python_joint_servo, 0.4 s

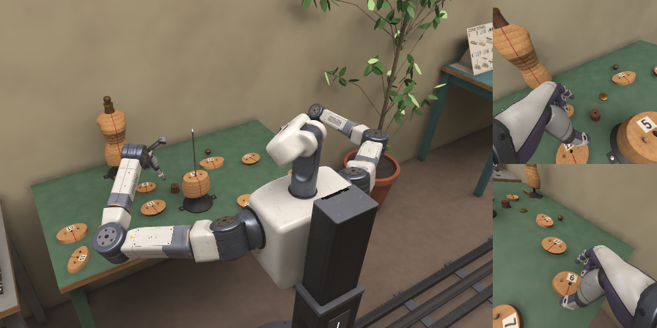R joints 76 59 -78 64 124 -60 -27, 633 -364 838, -16 40 -91, 89 46 5, 53, tips 15 0 125, 15 93 126, 6 43 75, -10 40 66, -22 39 60. L joints 68 53 -53 95 77 -65 38, 632 221 929, -2 -42 -91, -99 10 -2, 57, tips 15 2 124, 14 -95 126, 6 -44 74, -10 -40 66, -21 -39 60. Torso joints 565. Base. Camera -626 592 1889, 69 -42 -59, -51 -86 1
right.servo_j([1.329, 1.030, -1.366, 1.121, 2.158, -1.053, -0.470])
right.gripper.move(0.053)
right.move_thumb(0.015, 0.000, 0.125)
right.move_index(0.015, 0.093, 0.126)
right.move_middle(0.006, 0.043, 0.075)
right.move_ring(-0.010, 0.040, 0.066)
right.move_little(-0.022, 0.039, 0.060)
left.servo_j([1.187, 0.928, -0.932, 1.659, 1.340, -1.128, 0.666])
left.gripper.move(0.057)
left.move_thumb(0.015, 0.002, 0.124)
left.move_index(0.014, -0.095, 0.126)
left.move_middle(0.006, -0.044, 0.074)
left.move_ring(-0.010, -0.040, 0.066)
left.move_little(-0.021, -0.039, 0.060)
torso.move(0.565)
base.move(0.000, 0.000, 0.000)

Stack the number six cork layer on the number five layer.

right.servo_j([1.279, 1.010, -1.372, 1.087, 2.180, -1.016, -0.524])
right.move_little(-0.021, 0.039, 0.060)
left.servo_j([1.180, 0.930, -0.934, 1.661, 1.337, -1.121, 0.665])
left.move_index(0.014, -0.096, 0.125)
torso.move(0.569)
